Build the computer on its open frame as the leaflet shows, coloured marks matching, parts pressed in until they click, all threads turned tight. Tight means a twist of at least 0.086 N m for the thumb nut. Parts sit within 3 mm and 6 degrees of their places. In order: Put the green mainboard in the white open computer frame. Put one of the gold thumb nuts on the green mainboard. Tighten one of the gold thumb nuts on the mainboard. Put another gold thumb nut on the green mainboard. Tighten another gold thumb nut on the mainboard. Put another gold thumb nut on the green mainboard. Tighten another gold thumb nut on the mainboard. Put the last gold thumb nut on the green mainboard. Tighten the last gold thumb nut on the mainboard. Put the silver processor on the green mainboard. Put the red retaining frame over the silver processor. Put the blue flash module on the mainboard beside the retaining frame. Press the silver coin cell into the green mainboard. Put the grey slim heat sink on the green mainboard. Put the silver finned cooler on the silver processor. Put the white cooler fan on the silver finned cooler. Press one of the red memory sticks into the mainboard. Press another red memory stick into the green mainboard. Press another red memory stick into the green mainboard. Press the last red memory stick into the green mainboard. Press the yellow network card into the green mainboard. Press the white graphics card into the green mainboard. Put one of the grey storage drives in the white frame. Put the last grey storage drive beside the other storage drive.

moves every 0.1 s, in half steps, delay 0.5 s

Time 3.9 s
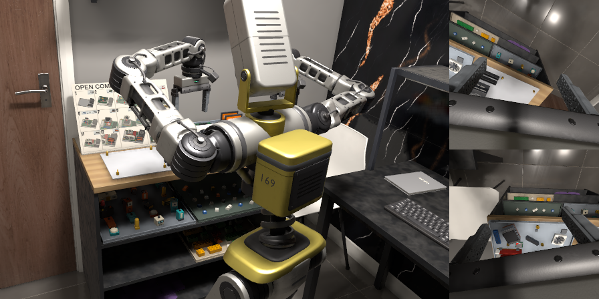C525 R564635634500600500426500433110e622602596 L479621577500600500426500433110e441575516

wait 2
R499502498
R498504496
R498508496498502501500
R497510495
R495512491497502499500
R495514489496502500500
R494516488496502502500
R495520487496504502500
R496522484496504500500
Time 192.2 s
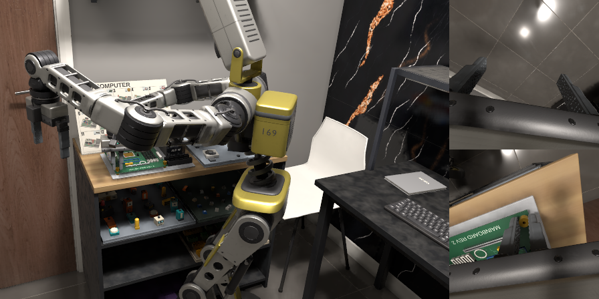C525 R410692608500600500405500468015e467625651 L397621494500600500578500438110e458589464

hold
hold
R500500500500500500510
R500500500500500500508
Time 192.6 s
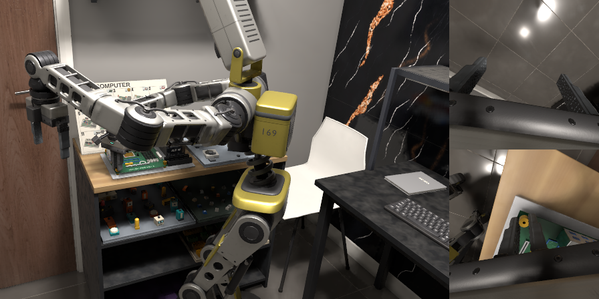C525 R410692608500600500414500552015e467627651 L397621494500600500578500438110e458590464

R500500500500492500500
R500500500500454500500
R500500500500412500500e499492503
R500500500500394500500
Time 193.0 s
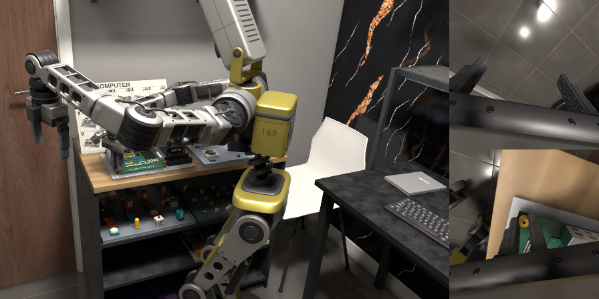C525 R410692608500600500417500555017e467627651 L397621494500600500578500438110e458590464

R500500500500392500500e500488504
R500500500500392500500
R500500500500392500500
R500500500500392500500
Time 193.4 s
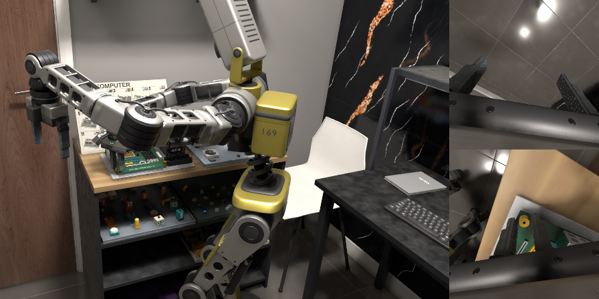C525 R410692608500600500406500534023e467627651 L397621494500600500578500438110e458590464

R500500500500392500500e498492501
R500500500500392500500
R500500500500392500500
R500500500500392500500e497492499
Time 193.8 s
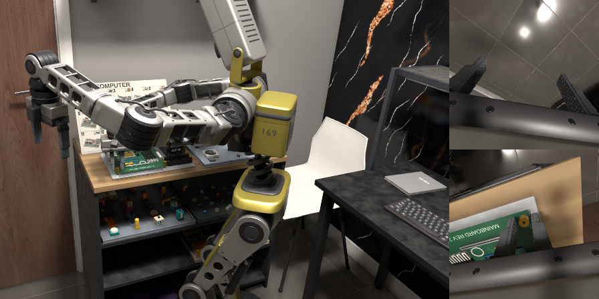C525 R410692608500600500411500454023e467625651 L397621494500600500578500438110e458590464

R500500500500390500500
R500500500502390499500
R500500500502392499500
R500500500500392500500e498492501
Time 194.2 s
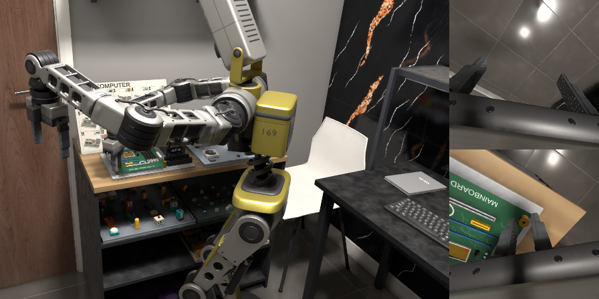C525 R410692608499600500464500407023e466624652 L397621494500600500578500438110e458589464

R500500500500392500500
R500500500500392500500
R500500500500392500500
R500500500500392500500e497492499
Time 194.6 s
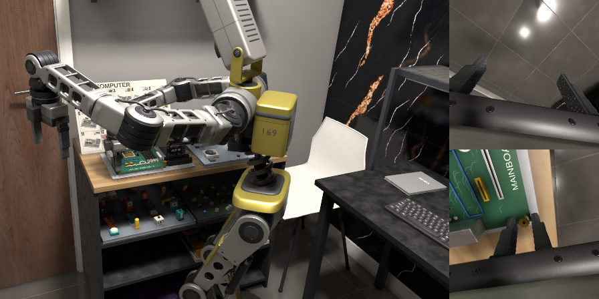C525 R410692608500600500554500416023e466623651 L397621494500600500578500438110e458589464

R500500500500390500500
R499500498500390500500
R500500500500392500500
R500500500500392500500e501492502
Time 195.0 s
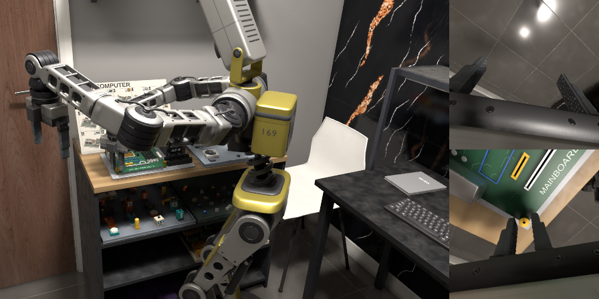C525 R410692608500600500598500482023e466622651 L397621494500600500578500438110e458590464

R500500500500392500500
R500500500500392500500
R500500500500392500500
R500500500500392500500e501494502
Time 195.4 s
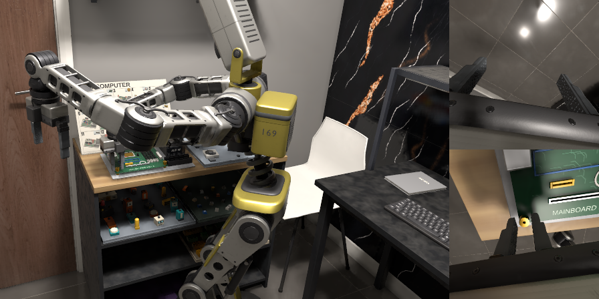C525 R410692608500600500585500552023e465621651 L397621494500600500578500438110e458590464

R500500500500398500500
R500500500500436500500
hold
hold
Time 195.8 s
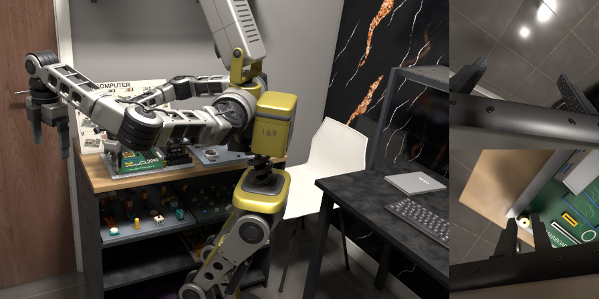C525 R410692608500600500509500600023e465620651 L397621494500600500578500438110e458590464

R500500500500500500500
hold
R500500500500500500495
hold
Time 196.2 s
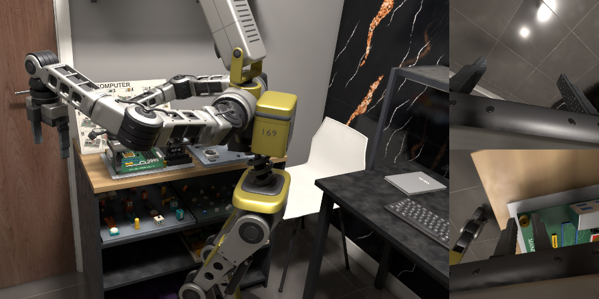C525 R410692608500600500452500588023e465620651 L397621494500600500578500438110e458590464

hold
R500500500500500500495
hold
R500500500500500500495
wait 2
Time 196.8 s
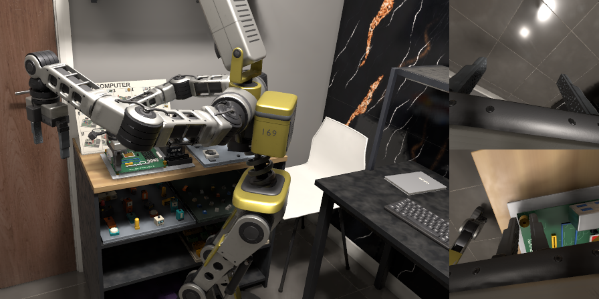C525 R410692608500600500452500588018e465620651 L397621494500600500578500438110e458590464

R500500500500508500500
R500500500500546500500
R500500500498586501500e498498501
R500500500498606501500
R500500500500608500500
R500500500500608500500
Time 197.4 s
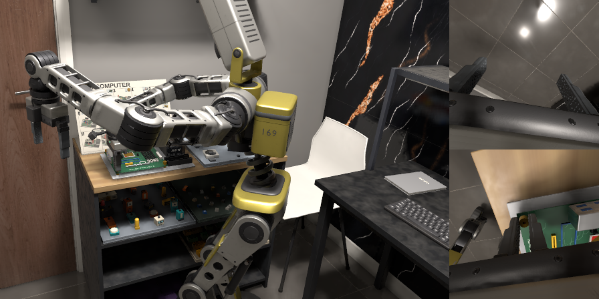C525 R410692608500600500452500588015e465620651 L397621494500600500578500438110e458590464

R500500500500608500500e499500498
R500500500500608500500
R500500500500610500500
R500500500500610500500
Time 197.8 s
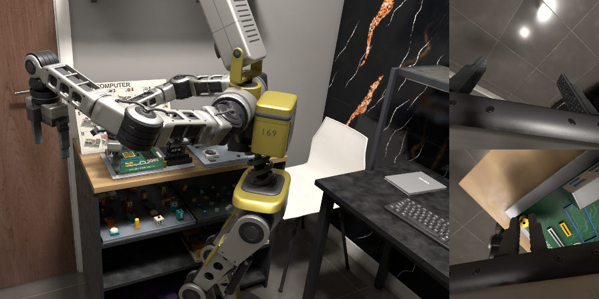C525 R410692608500600500505500600015e465620651 L397621494500600500578500438110e458590464

R500500500500608500500e500500500
R500500500500608500500
R499500498500608500500
R499500498498608501500e500502500
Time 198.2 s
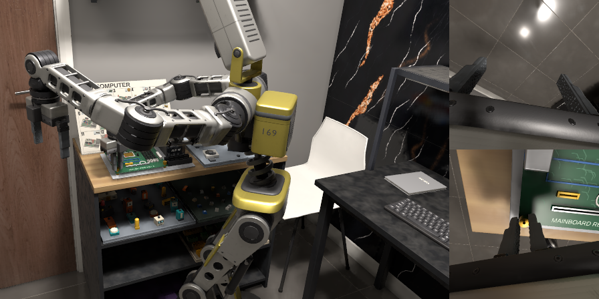C525 R410692608500600500577500564015e466621651 L397621494500600500578500438110e458589464

R499500498498608501500
R500500500500610500500
R500500500500610500500
R500500500498608501500e497502499
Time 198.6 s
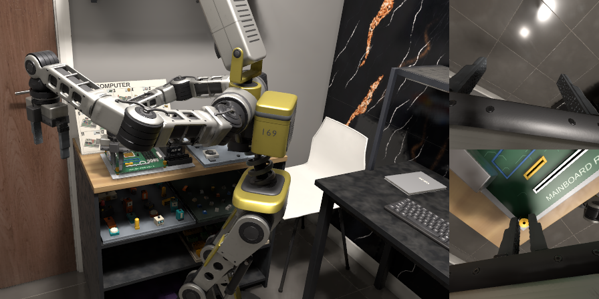C525 R410692608500600500599500487015e466622651 L397621494500600500578500438110e458590464

R499500498498608501500
R500500500500608500500
R500500500500608500500
R500500500500608500500e500502500
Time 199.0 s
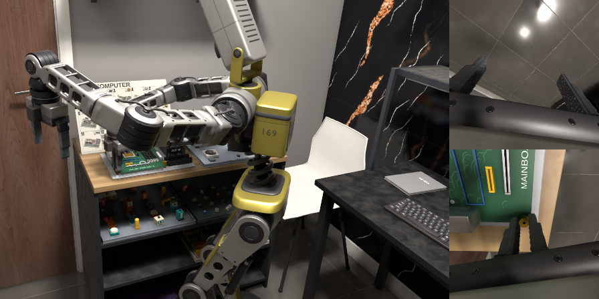C525 R410692608500600500566500425015e466623651 L397621494500600500578500438110e458590464

R500500500500610500500
R500500500500610500500
R500500500500608500500e503504501
R500500500500608500500
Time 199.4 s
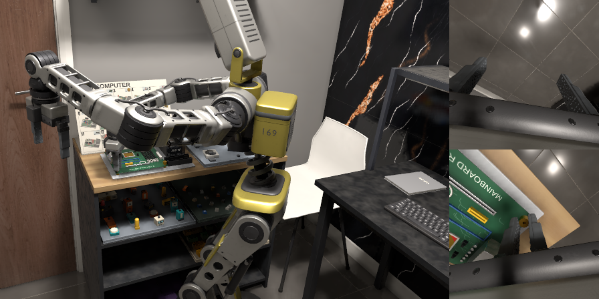C525 R410693608500600500479500402015e466624651 L397621494500600500578500438110e458590464

R500500500500608500500
R500500500500608500500
R500500500500602500500e503504501
R500500500500564500500
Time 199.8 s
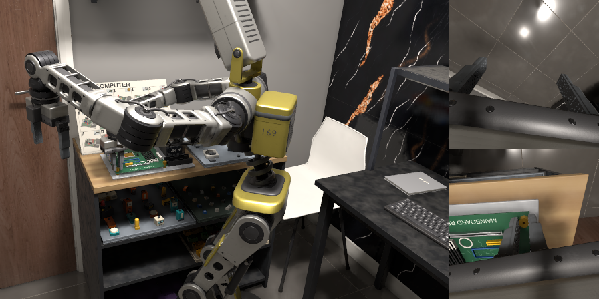C525 R410693608500600500413500450015e466625651 L397621494500600500578500438110e458590464

hold
hold
hold
R500500500500500500510
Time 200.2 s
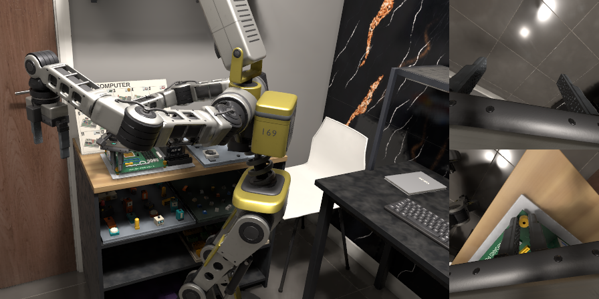C525 R410693608500600500404500530015e467627651 L397621494500600500578500438110e458590464

R500500500500500500508
hold
hold
R500500500500476500500
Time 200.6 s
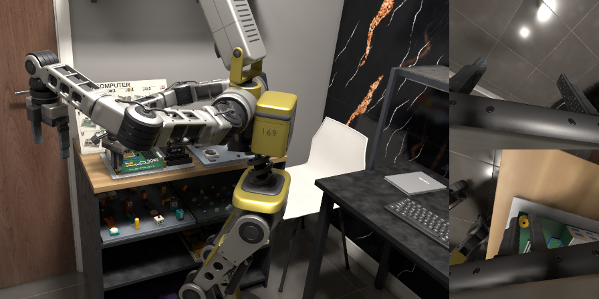C525 R410693608500600500417500555015e467627651 L397621494500600500578500438110e458590464

R500500500500432500500
R500500500500402500500
R500500500500392500500e499490503
R500500500500390500500
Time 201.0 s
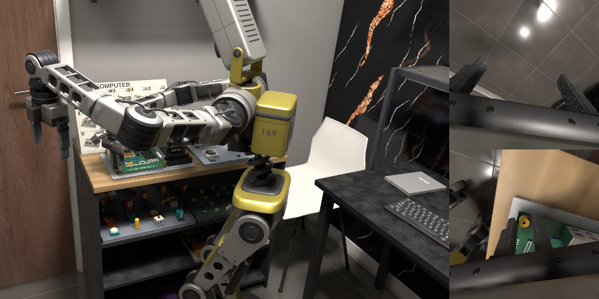C525 R410693608500600500417500555023e467627651 L397621494500600500578500438110e458590464

R500498500500392500500
R500500500500392500500e498490501
R500500500500392500500
R500500500500392500500
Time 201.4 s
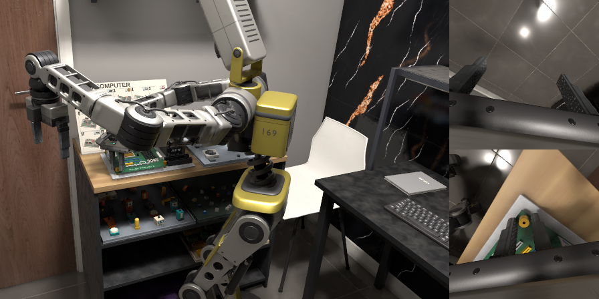C525 R410693608500600500401500514023e467627651 L397621494500600500578500438110e458590464

R500500500500390500500
R500500500500390500500e499490503
R500500500500392500500
R500500500500392500500
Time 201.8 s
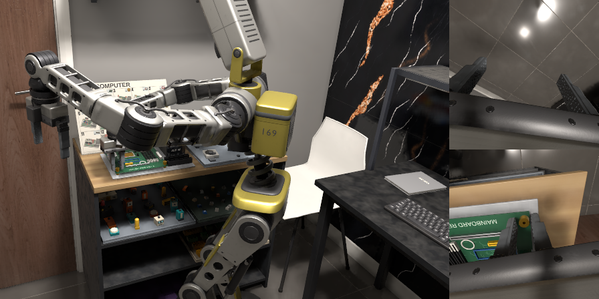C525 R410693608500600500423500436023e466625651 L397621494500600500578500438110e458589464

R500500500500392500500
R500500500500392500500e497492499
R500500500502392499500
R500498500500392500500
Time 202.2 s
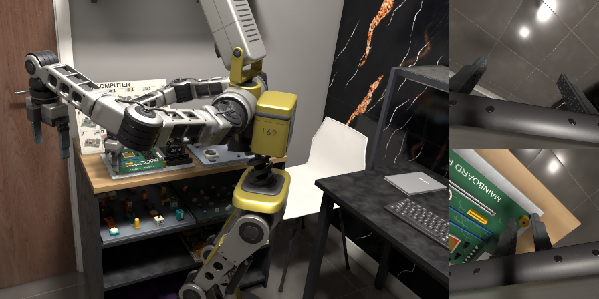C525 R410693608500600500495500400023e466623652 L397621494500600500578500438110e458590464

R500500500500392500500
R500500500500392500500e496490497
R500500500500390500500
R498500501501390502500
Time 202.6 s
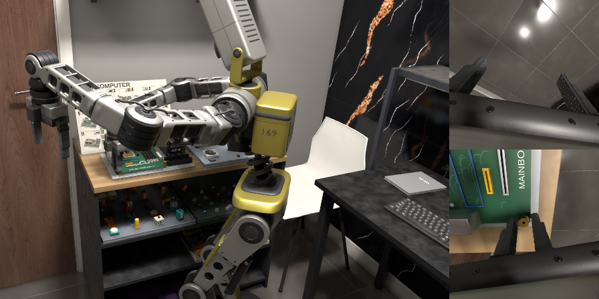C525 R410693608500600499570500428023e466622652 L397621494500600500578500438110e458590464

R500502500500392500500
R500500500500392500500
R500500500500392500500e497490499
R500500500500392500500
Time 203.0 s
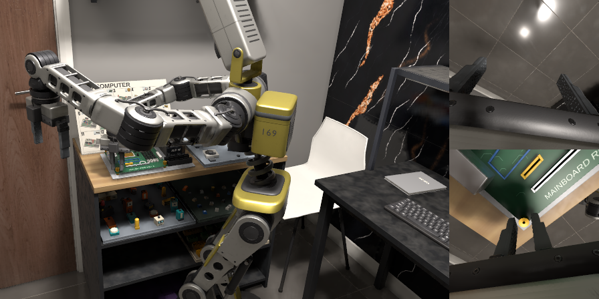C525 R410693608500600500600500503023e465621651 L397621494500600500578500438110e458590464

R500498500500392500500
R500500500500392500500
R500500500500390500500
R500500500500416500500
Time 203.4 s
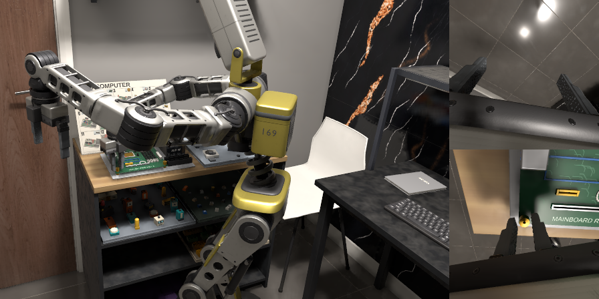C525 R410693608500600500565500576023e465621651 L397621494500600500578500438110e458590464

R500500500500460500500
Re497490499
hold
hold
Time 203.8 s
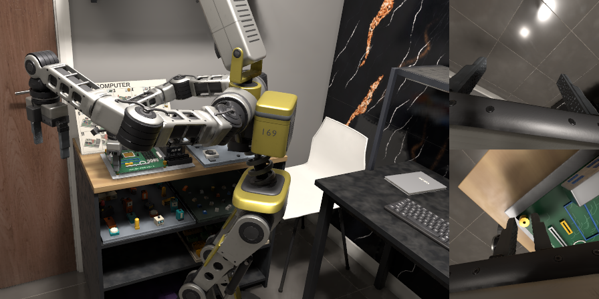C525 R410692608500600500489500599023e465620651 L397621494500600500578500438110e458590464

hold
R500500500500500500495
hold
hold
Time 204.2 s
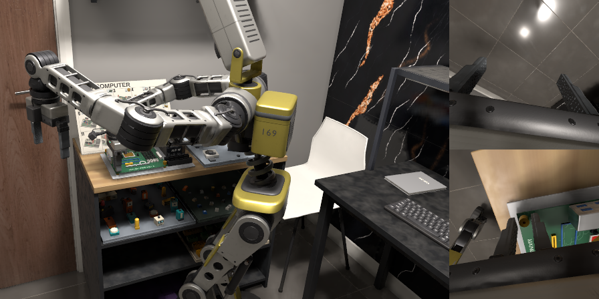C525 R410693608500600500452500588023e465620651 L397621494500600500578500438110e458590464

R500500500500500500495
hold
R500500500500500500495
hold
hold
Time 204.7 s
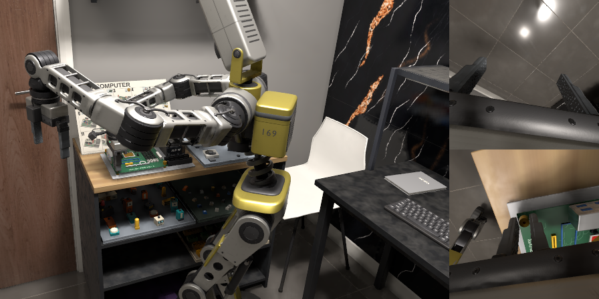C525 R410692608500600500452500588018e465619651 L397621494500600500578500438110e458590464

R500500500500526500500
R500500500500570500500
R500500500498598501500
R500500500498606501500
R500500500500608500500e499500498
R502500499500608500500
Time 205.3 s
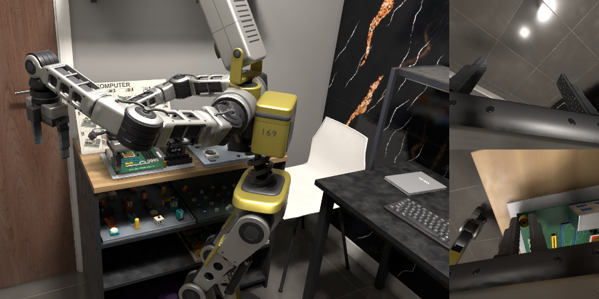C525 R410692608500600500452500588015e465619651 L397621494500600500578500438110e458590464

R502500499500608500500
R502500499499610498500
R502500499499610498500e499500498
R500500500500608500500
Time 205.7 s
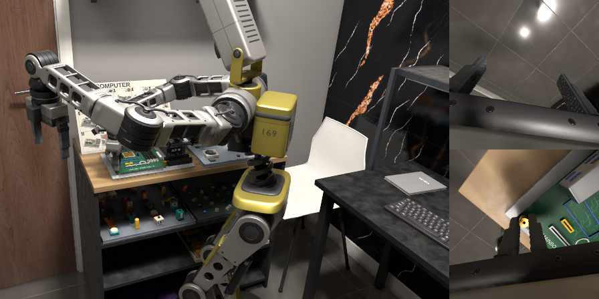C525 R410692608500600500515500599015e465621652 L397621494500600500578500438110e458590464

R500500500500608500500
R500500500500608500500
R499500498500608500500e502502499
R499500498500608500500
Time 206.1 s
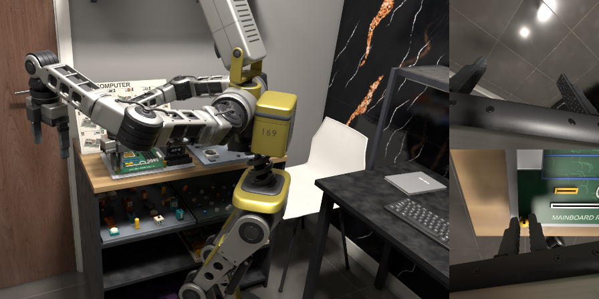C525 R410692608500600500583500556015e466621652 L397621494500600500578500438110e458590464

R499500498500608500500
R499500498498610501500e501502502
R500500500498610501500
R500500500498608501500
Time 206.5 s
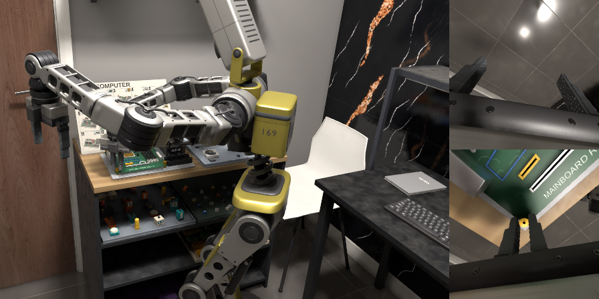C525 R410692608500600500597500477015e466622651 L397621494500600500578500438110e458590464

R500500500500608500500e499504498
R500500500500608500500
R500500500500608500500
R500500500500610500500e499502498
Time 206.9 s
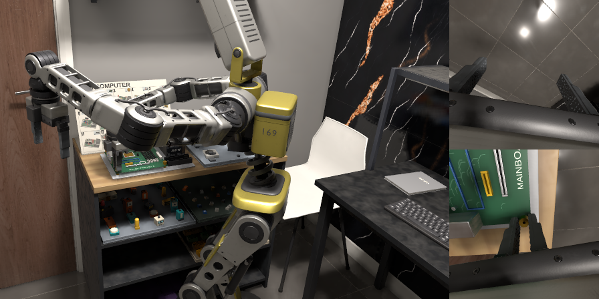C525 R410693608500600500548500412015e466623651 L397621494500600500578500438110e458590464

R500500500500610500500
R500500500498608501500
R500500500498608501500
R500500500500608500500e503506501
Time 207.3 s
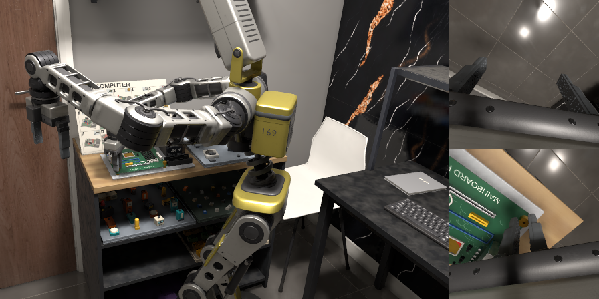C525 R410693608500600500469500405015e466624651 L397621494500600500578500438110e458590464

R500500500500608500500
R500500500500608500500
R500500500500584500500e499502498
R500500500500540500500
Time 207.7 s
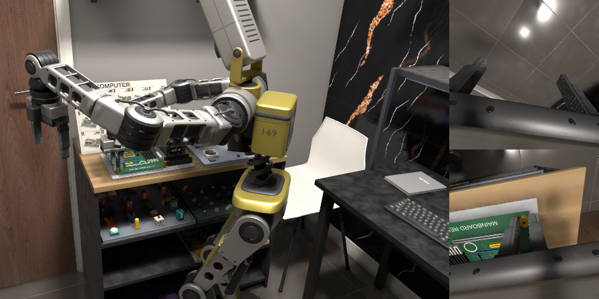C525 R410693608500600500409500459015e467625651 L397621494500600500578500438110e458590464

R500500500500510500500
hold
hold
R500500500500500500510
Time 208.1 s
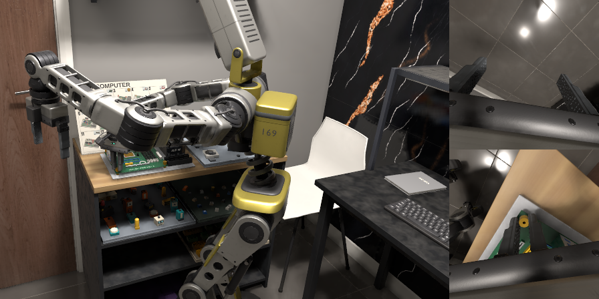C525 R410693608500600500408500539015e467627651 L397621494500600500578500438110e458590464

R500500500500500500508
hold
hold
R500500500500476500500
R500500500500432500500
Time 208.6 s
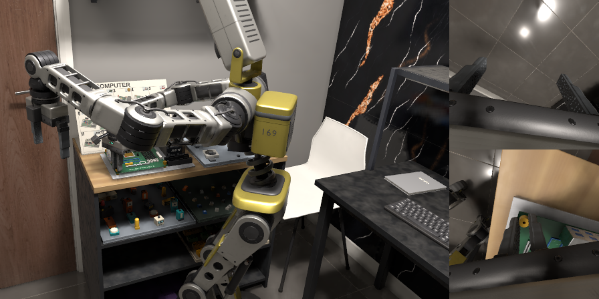C525 R410693608500600500416500555015e467627651 L397621494500600500578500438110e458590464

R500500500500402500500
R500500500500392500500e498492501
R500500500500390500500
R500500500500392500500
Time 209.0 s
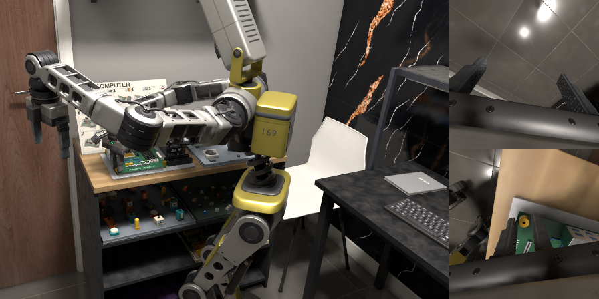C525 R410693608500600500417500555023e467627651 L397621494500600500578500438110e458590464

R500500500500392500500e498490501
R500500500500392500500
R500498500500392500500
R500500500500390500500
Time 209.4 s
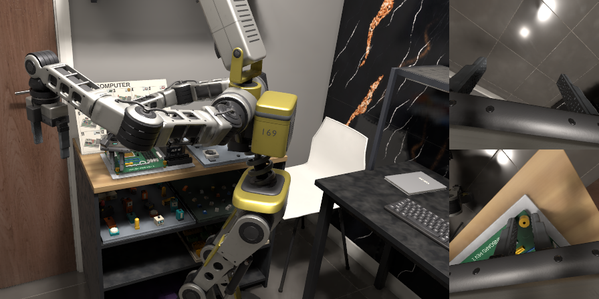C525 R410693608500600500400500493023e467626651 L397621494500600500578500438110e458590464

R500500500500390500500e497490499
R500500500500392500500
R500500500500392500500
R500500500500392500500
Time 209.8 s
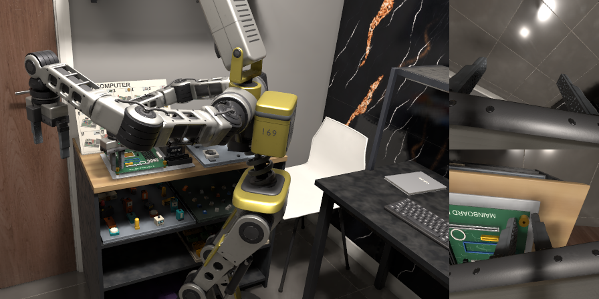C525 R410693608500600500437500422023e466624652 L397621494500600500578500438110e458590464

R500500500500392500500e497492499
R500500500501392502500
R500500500501392502500
R500500500500392500500
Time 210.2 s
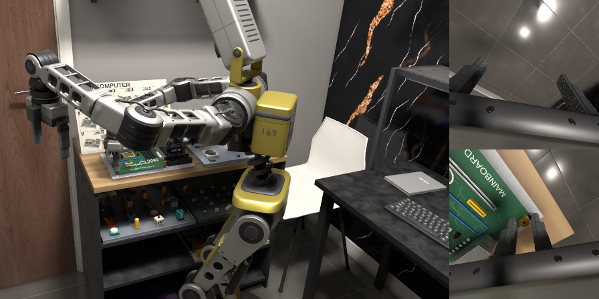C525 R410693608500600500505500400023e466623651 L397621494500600500578500438110e458589464

R500500500500390500500e496492497
R500500500500390500500
R500500500500392500500
R500500500500392500500
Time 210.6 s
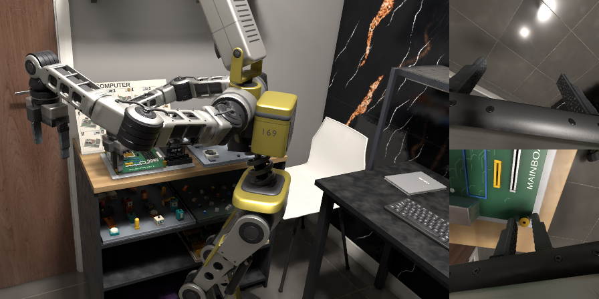C525 R410693608500600500583500444023e466622652 L397621494500600500578500438110e458590464

R500500500501392502500e498494501
R500500500501392502500
R500500500500392500500
R500500500500392500500
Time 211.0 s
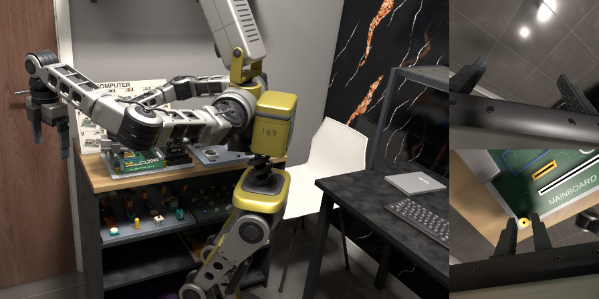C525 R410693608500600500599500514023e466621651 L397621494500600500578500438110e458589464

R500500500500390500500e496494497
R500500500500390500500
R500500500500416500500
R500500500500460500500
